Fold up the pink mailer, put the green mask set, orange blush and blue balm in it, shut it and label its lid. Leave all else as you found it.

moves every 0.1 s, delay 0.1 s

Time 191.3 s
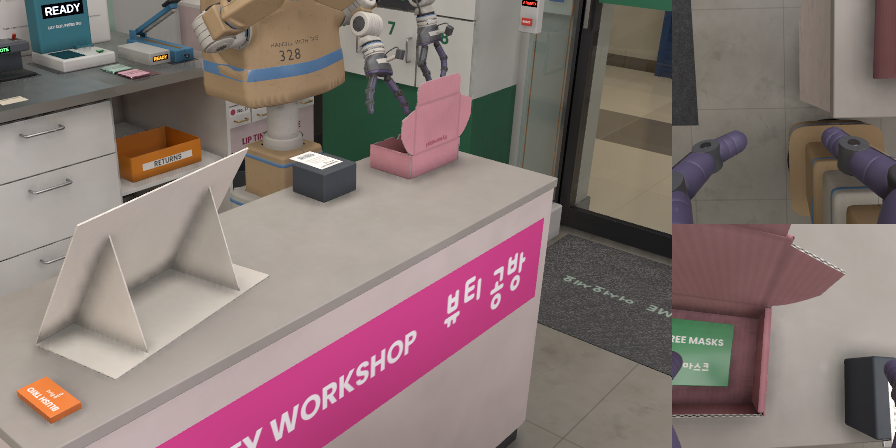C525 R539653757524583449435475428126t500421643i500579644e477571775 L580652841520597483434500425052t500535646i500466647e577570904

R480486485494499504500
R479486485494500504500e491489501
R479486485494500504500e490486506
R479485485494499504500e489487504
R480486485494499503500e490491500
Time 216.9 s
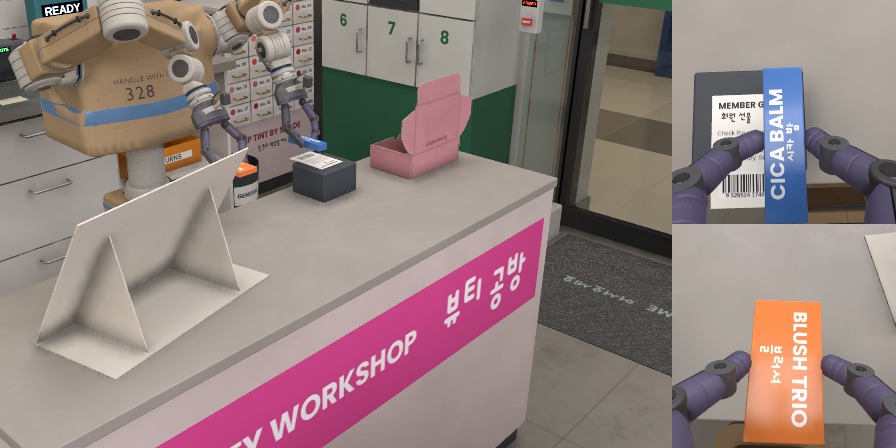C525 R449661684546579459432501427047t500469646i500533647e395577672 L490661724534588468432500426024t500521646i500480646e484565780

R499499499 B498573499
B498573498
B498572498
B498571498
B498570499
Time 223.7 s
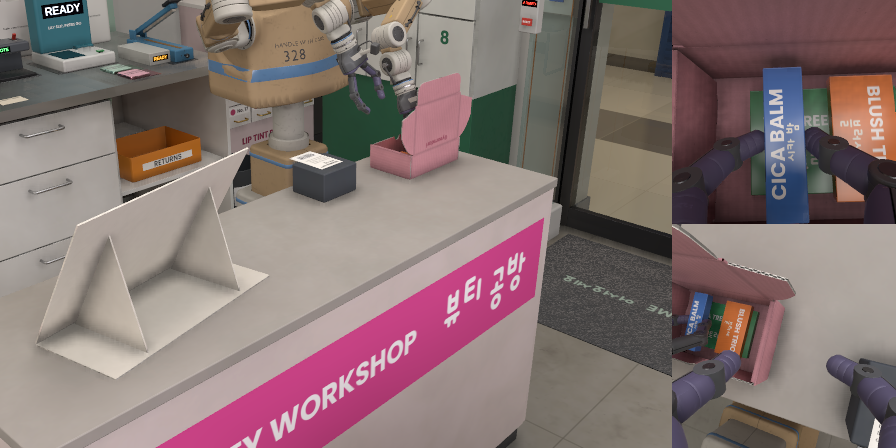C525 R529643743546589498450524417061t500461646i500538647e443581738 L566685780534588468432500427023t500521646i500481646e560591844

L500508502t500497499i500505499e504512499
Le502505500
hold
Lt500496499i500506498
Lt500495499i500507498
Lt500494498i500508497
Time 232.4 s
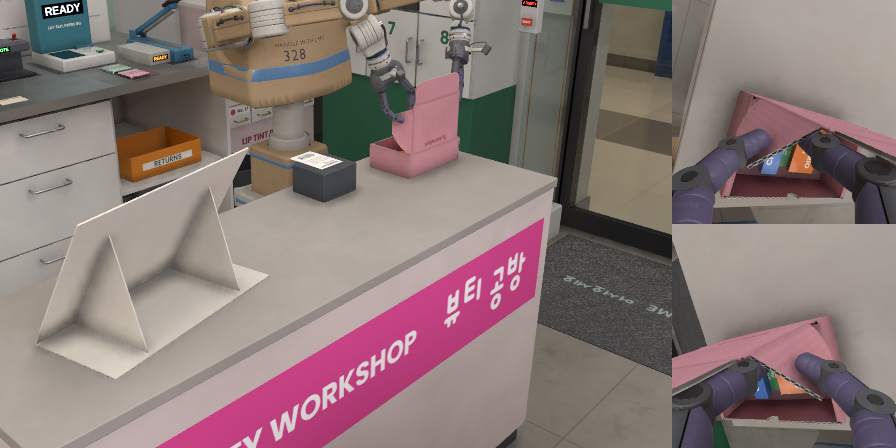C525 R549652747545589510419545462015t500484649i500516648e464592743 L587652788494589455469456416018t500517649i500482648e586590874

R499501509503499503500t500509496i500490496 L492501501502500502500
R499501507499492501500t500514494i500482492 L493501500501508499500t500491496i500509496
R499500506495487500500t500518491i500474486 L494501500500514496500t500486494i500518492
R499499505494484499500t500518491i500473485 L495500501500517494500t500482491i500526487
R499499504495485498500 L496499501499515494500t500483491i500527486
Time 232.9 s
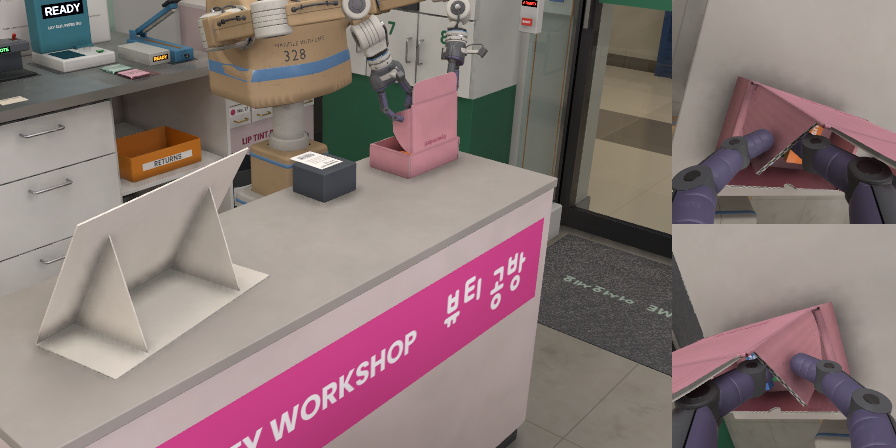C525 R549653750541590512419542459003t500492646i500511647e466592744 L584653788491590458465457417007t500509647i500485647e585590872

R498498502497491499500i500475487 L496498501499509496500i500526487
R498498502499497499500 L498498501499503499500i500524488
hold
hold
hold
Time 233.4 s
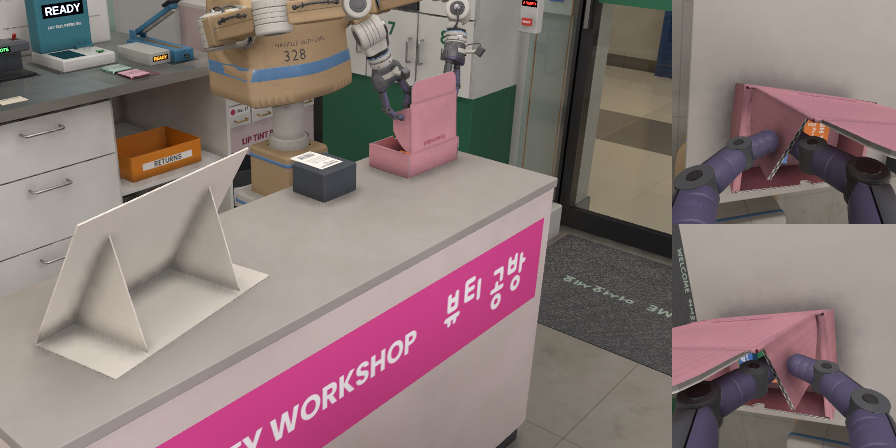C525 R549653751540590513427541445000t500493646i500509646e466591745 L583653788490590459451459423001t500507646i500489646e585589872

hold
L498498500
R500498501
L499498500
hold
hold
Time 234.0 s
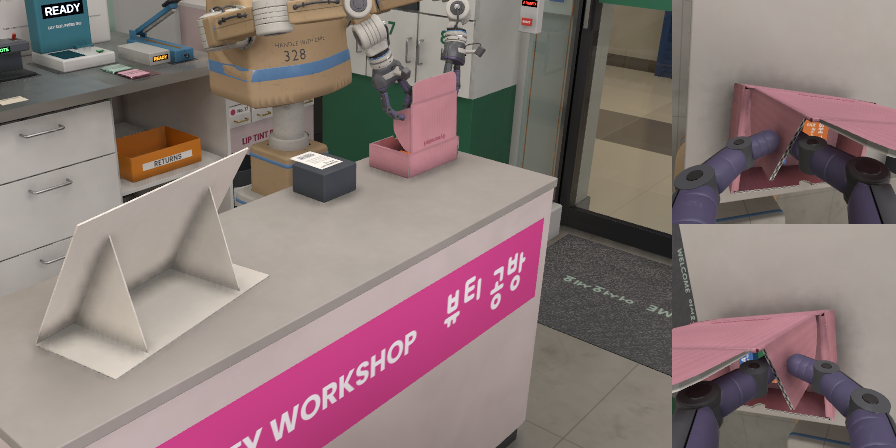C525 R549653751540590514427541445000t500493646i500509646e466591745 L583653788490590459451459423001t500506646i500489646e584589871

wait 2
Re500492503
Re499487504
Re499489504
R498499502499496499500 L498499501500504498500
R498499503496489499500 L497499501499511496500
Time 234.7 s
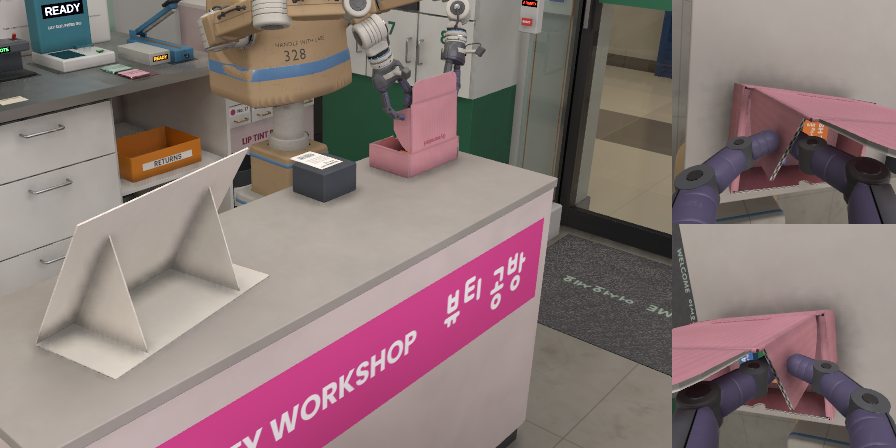C525 R549653751540591513427541445000t500493646i500509646e465586746 L583653788490590459451459423001t500506646i500489646e584589871

R499499503496489499500 L497499501499511496500
L497499501
R495501505496497496500e492498495 L494501504496502496500
R490505510491496490500 L489504509491503491500
R486507513489497487500 L486507512488504488500
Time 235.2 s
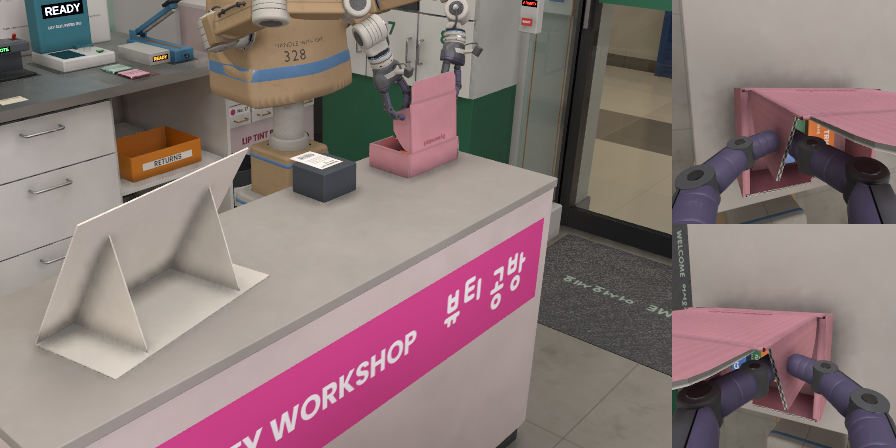C525 R548654752541591513436538433000t500493646i500509646e464584746 L582654788491590458438462431000t500506645i500490646e585588873

R487509513490498487500 L486509512488503489500
R488511512490498487500 L487510511488502489500
R489513511490499487500i500478489 L488511510488501489500
R489514510490499487500 L489513510487501489500
R489516509489498487500 L489514509487502489500
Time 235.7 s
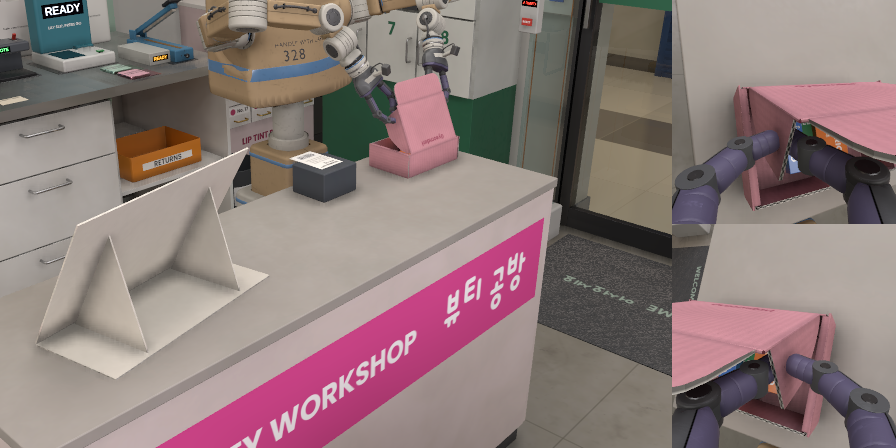C525 R542658758561579497449537423000t500493646i500508645e452588738 L576658794508579439427464443000t500505645i500490645e591594885

R491517508489498487500 L491515508488502489500
R491518508489498487500 L491516507488502488500
R492518507489498487500 L491516506488502488500
R493518507489498487500e491538492 L491515505488502488500
R494517507491498489500e487541493 L491514504489502490500
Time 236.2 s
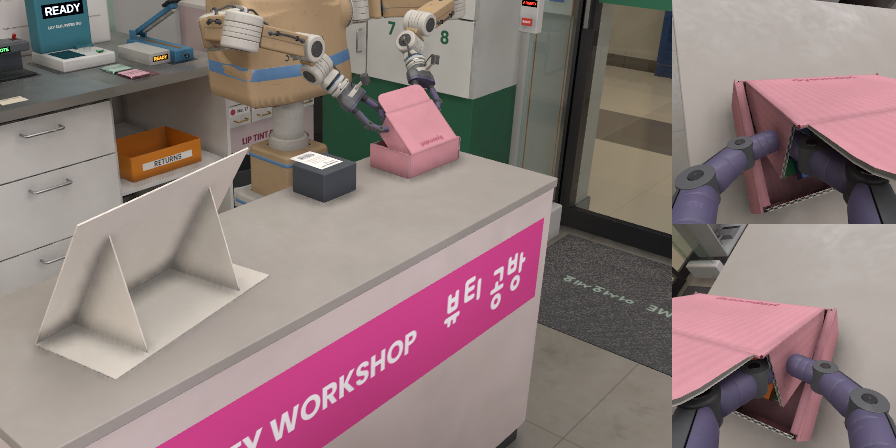C525 R538666762579560485460531414000t500493646i500508646e448600733 L571667798521560423417469453000t500505645i500490645e594608891

R496513504493499492500e486539494 L495510503492502492500t500487494
R498511506494498493500e496530499 L498506503494501494500e496531517
R498510504494498493500e511515504 L500503502496500496500e498515507
R498507498495499495500e514505505 L500499500497500498500e499505501
L500498500498501499500e500500500
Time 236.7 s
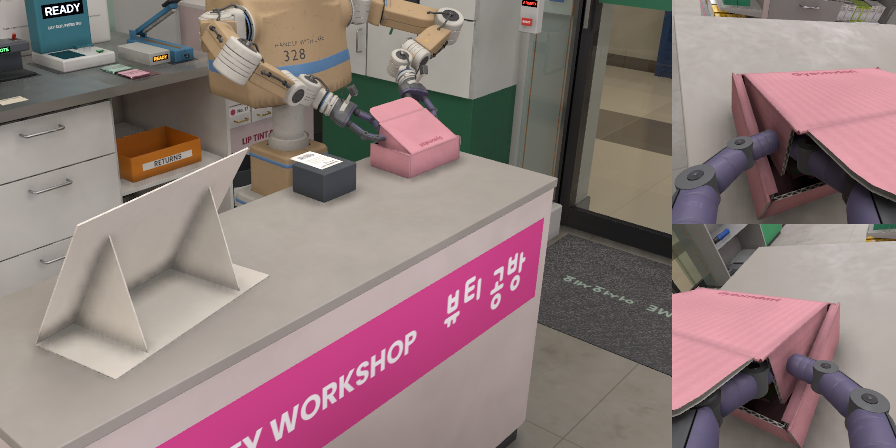C525 R536673765587544479466525409000t500493646i500509646e447615732 L570672800528547416413475457000t500505646i500490645e594627900

R500501498 L500498500
hold
hold
hold
R502496500503499503500e503474501 L498495498502500503500
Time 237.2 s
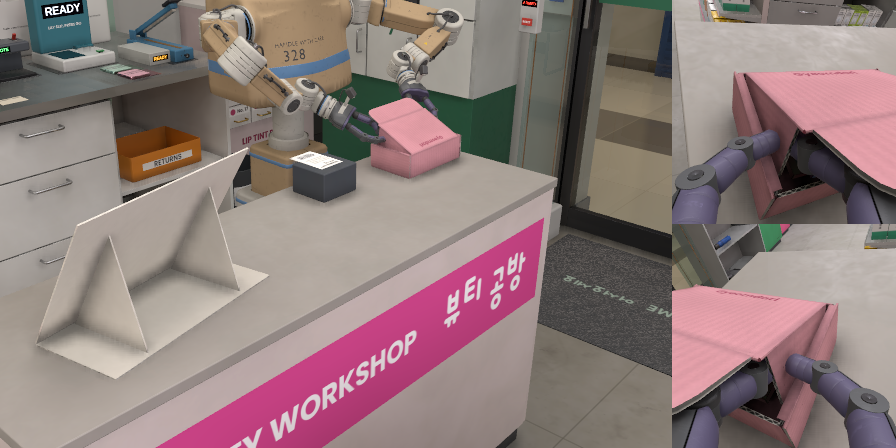C525 R536673764588542478466524409000t500492646i500508646e448615733 L570672799528545415413476458000t500506646i500490645e594627900

R503492498506500507500e504457502 L498491496505500506500e503483491
R502490495507501509500e502461504 L500489496506500507500e501459479
R503488494508501509500e502469505 L501489497507500508500
R505485493510501511500e504466508 L503485495510499510500
R506483492511501513500e504465510 L505483494512498512500
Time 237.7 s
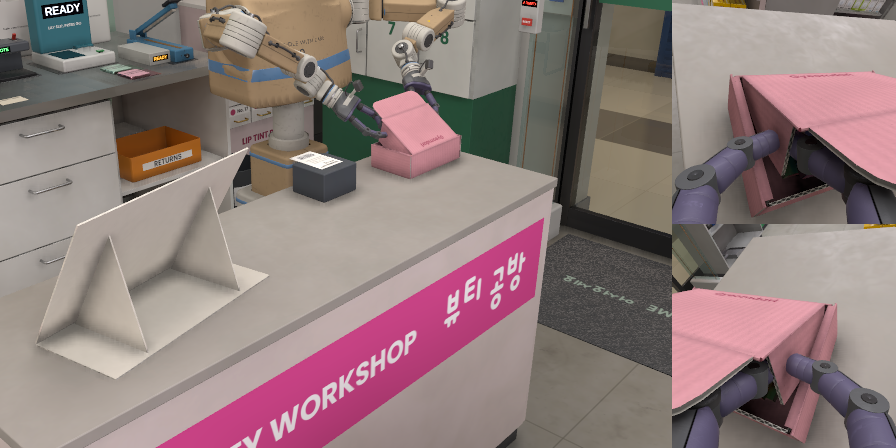C525 R537669762582555483462530413000t500493646i500508646e449600734 L570668798522556420416470455000t500505646i500490645e595612893

R504487495508501510500e503476508 L504486497509498508500
R501495498503501505500e502492503
hold
L499498500
hold
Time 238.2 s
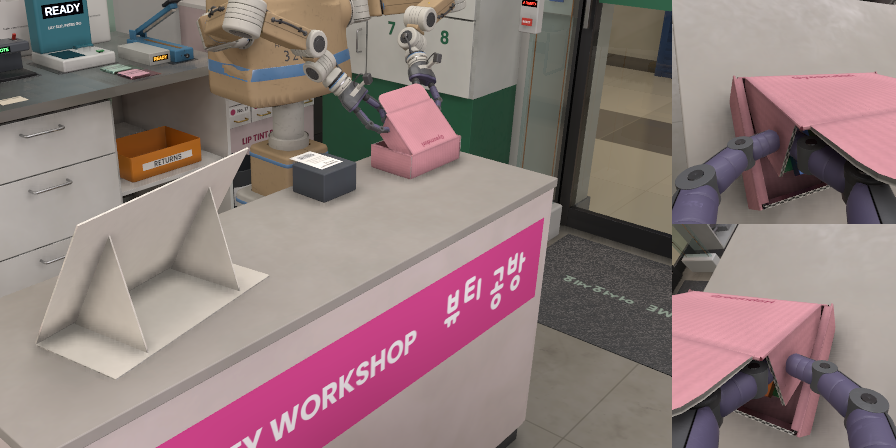C525 R539665761574566487457533416000t500493646i500508646e450589737 L572665797518565427420467450000t500506646i500490645e593600889

Rt500512495i500483492 Lt500490495i500517492
Rt500504499i500494498 Lt500496499i500506498
Rt500499500i500501500 Lt500501500i500499500
Rt500497500i500503500 Lt500503500i500497500
Rt500495499i500505500 Lt500505500i500495500
Rt500482499i500518500 Lt500512500i500492500
Rt500472499i500531500 Lt500510500i500491500
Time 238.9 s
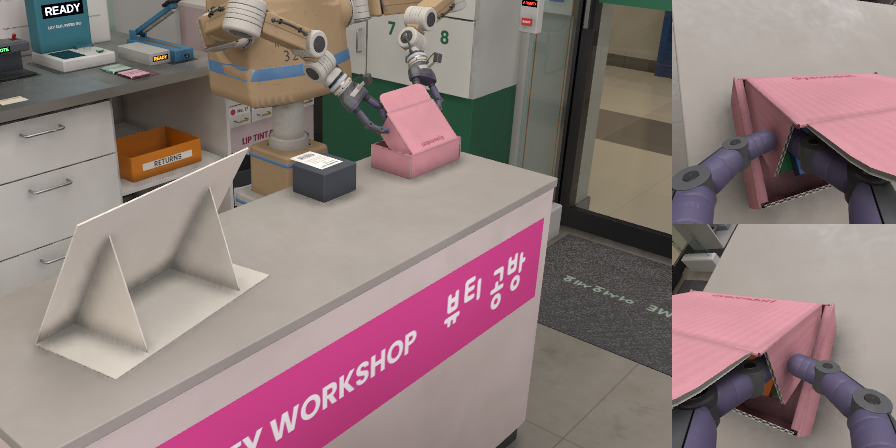C525 R539665761574566487457533416005t500489646i500511646e450590737 L572664796518565426420467450006t500508646i500486646e593600889

Rt500473500 L499499501i500494501
Ri500518500 Li500501501
Li500503500
hold
hold
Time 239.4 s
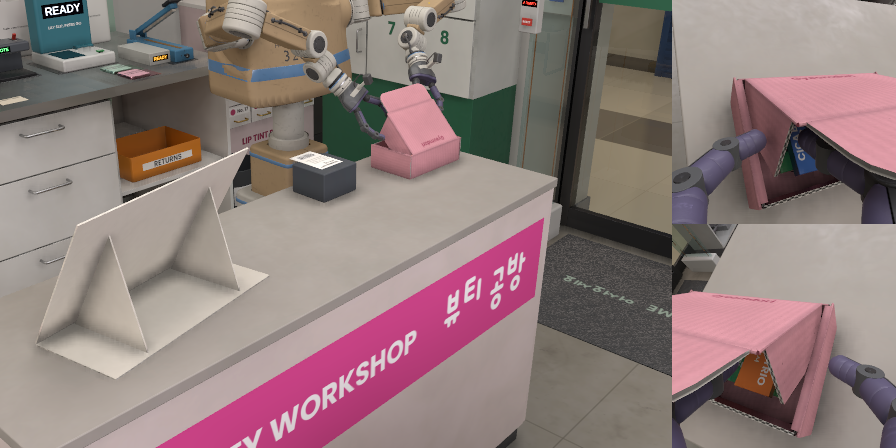C525 R539665760574566487457533416065t500459646i500540646e450590737 L572664796518565426420467451021t500518646i500481647e593600889

R499498501
hold
R497497501 L499497503
R488489501 L497490513
R477482500 L494483523501499501500
R472483490502501504500 L489481524504493508500
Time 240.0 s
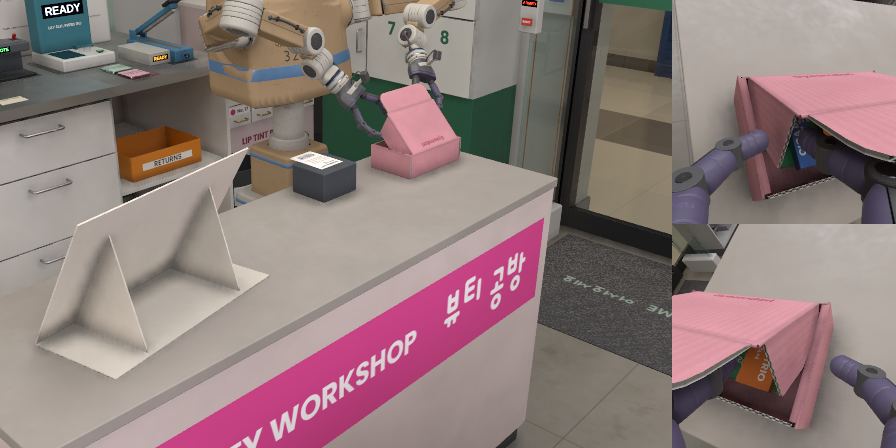C525 R536662760575565487457533416066t500459646i500541646e448588736 L572662800518565427420466450020t500518646i500482646e593599891

R473490478505501510500 L486482520508486515500
R481498466507502514500 L486486514511482518500
R494503461507502515500 L486489509512480520500
R515506467506502514500 L485490506513479521500
R533508474506502513500e544499511 L484490506513478522500
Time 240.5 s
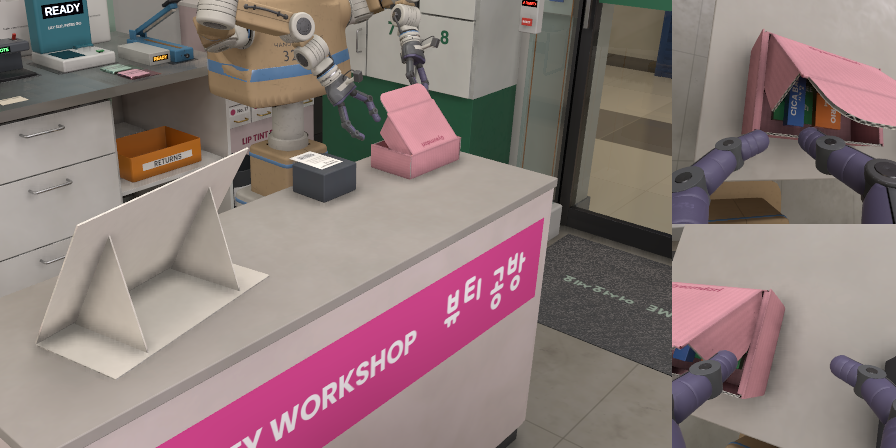C525 R527661745559580493448531421066t500459646i500541646e436584735 L565655809515581443450457425020t500518646i500482646e588584888

R541509480505501511500e554503516 L484489503512478521500
R542509482504501510500 L482488498512479521500
R540510488503502508500 L478488489512480521500
R539510496503501507500 L475487481512479521500
R533511507502501505500 L474487477511479521500
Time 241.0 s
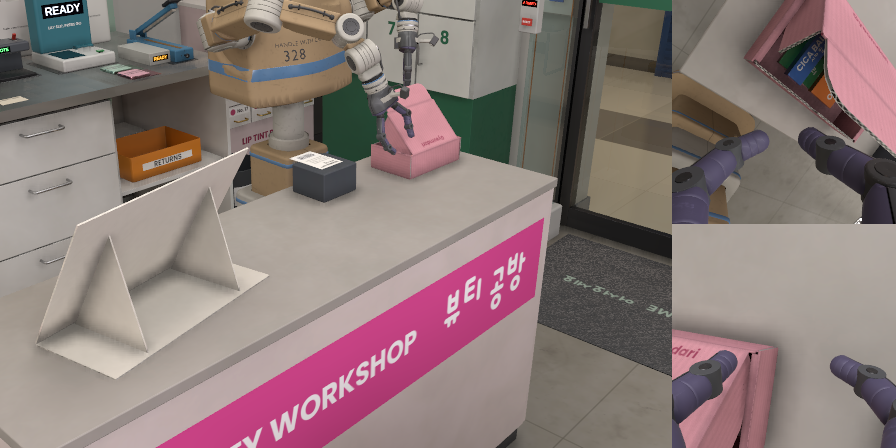C525 R549667736542591500440528425066t500459646i500541646e462587744 L554650807498594467501467406020t500518646i500482646e582577878

R529511517 L473486475511479521500
R526511521500501501500 L473486474511480521500
R524510521500501501500 L472486473511480521500
R522511521500500501500 L474487475511479521500e480505472
R519512520500500501500 L476488477510480519500e481502478
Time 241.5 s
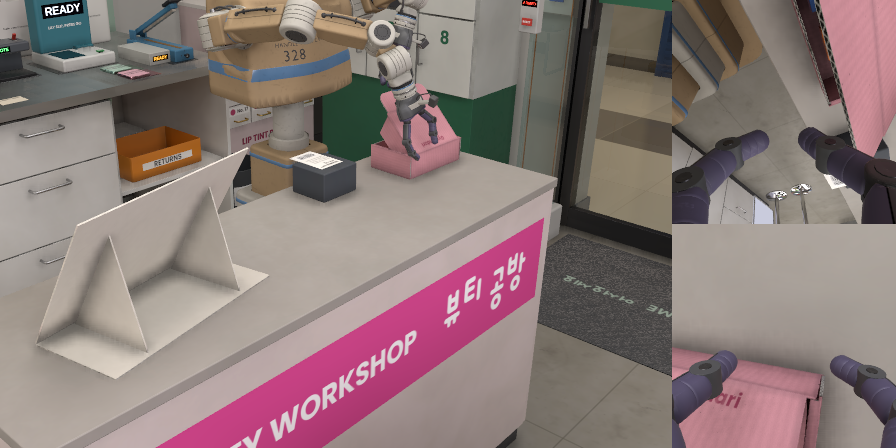C525 R564674744537593502438526426066t500459646i500541646e482596759 L539643793470593482546498411020t500518646i500482646e573578861

R510512516 L485492486506488512500e488501487
R499512511
R494512508 L498499500
R493511505
R494506503
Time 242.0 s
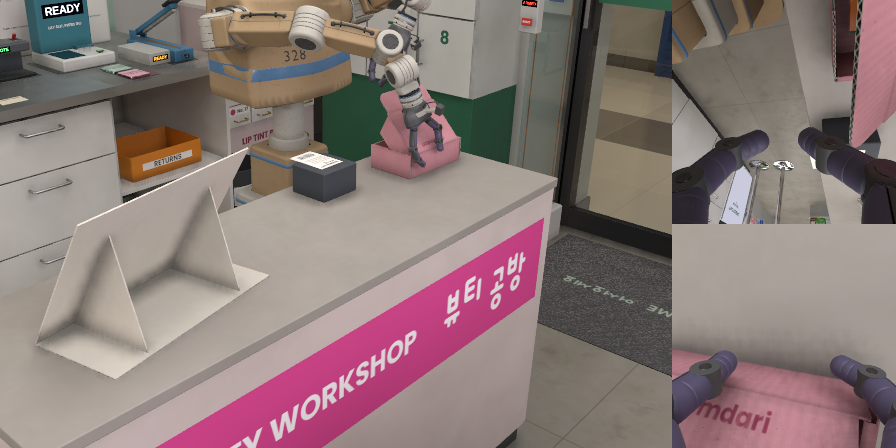C525 R567681751536593502438526426066t500459646i500541646e488602765 L534640787459589483558512419020t500518646i500482646e568579856

hold
hold
R498499501
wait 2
R497499501
hold
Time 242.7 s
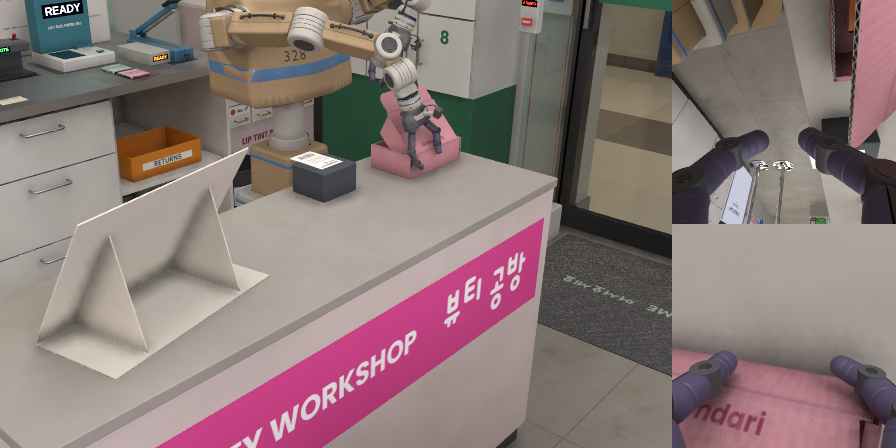C525 R567683751536593502438526426066t500459646i500541646e487603764 L534640787459590483558512419020t500518646i500482646e568579856

hold
hold
L497506503498500498500
L496512504496500496500
L499511502496500497500
L503508498
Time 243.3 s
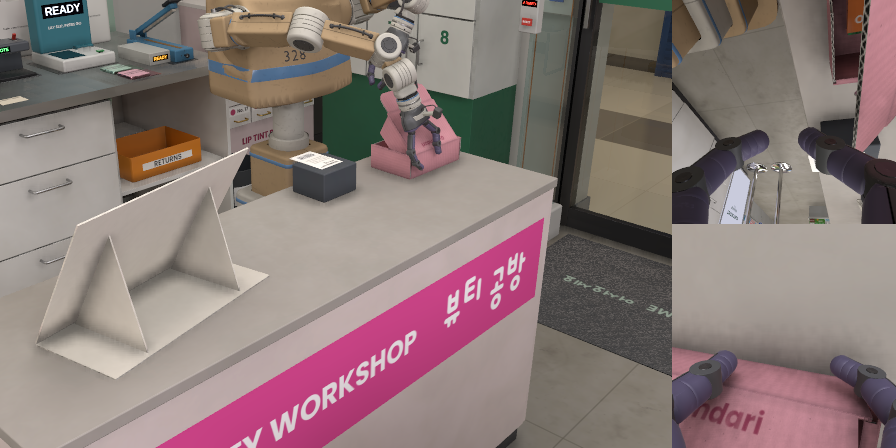C525 R567683751536593502438526426066t500459646i500541646e487602764 L533643788461590481558508419020t500518646i500482646e570580857

L505507495500500499500
L503508496
L499509501
L495510505
L493511507499500499500
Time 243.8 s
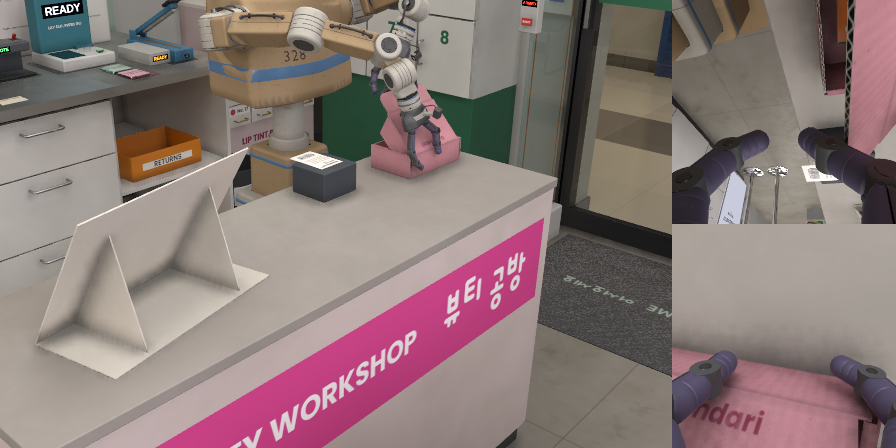C525 R567683751536593502438526426066t500459646i500541646e487602764 L535649786463591480558506419020t500518646i500482646e571583856

L493514508498500498500
L494518507496500497500
L495520506495500495500
L498521503494500493500t500502500
L500523501493500492500t500504501
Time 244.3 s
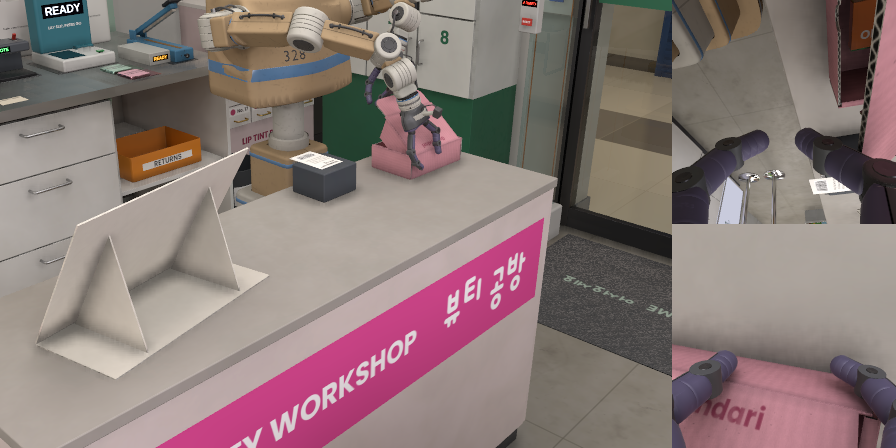C525 R567683751536593502438526426066t500459646i500541646e487603764 L532657789468591474558498419017t500516645i500482646e575588858

L503524499492499492500t500506501
Ri500500501 L506524496492499492500t500509502
L510523493494499493500t500511503
L512520491496499495500t500514504
L510516492497499496500t500512503
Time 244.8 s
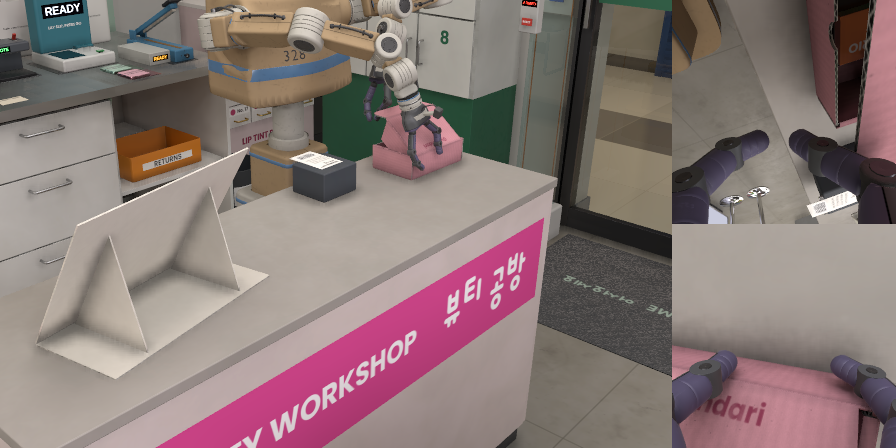C525 R567682750536593501437526427066t500459646i500541647e487603765 L533668788482590460556476421016t500514644i500482646e577593858

L508510493497499497500
L507507494497500498500
L507506494498500498500t500502500
L505503496t500500501
Ri500499499 Lt500499500
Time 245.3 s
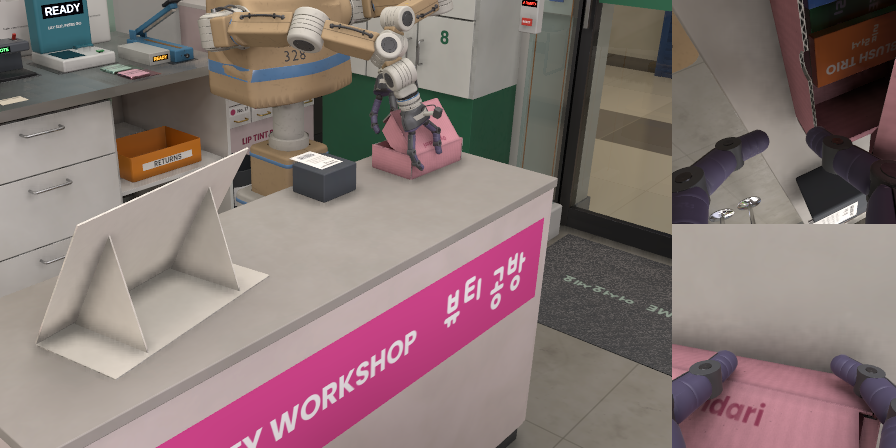C525 R567683751536593502438526426066t500459646i500541647e487603764 L538674784488588455554468423026t500524647i500482646e578597857

Lt500498500
Lt500498499
L500498501501500501500t500505499i500493500
L498491503504500505500t500516499i500485500
L496483504508500508500t500519499
L494479505510500509500t500516499
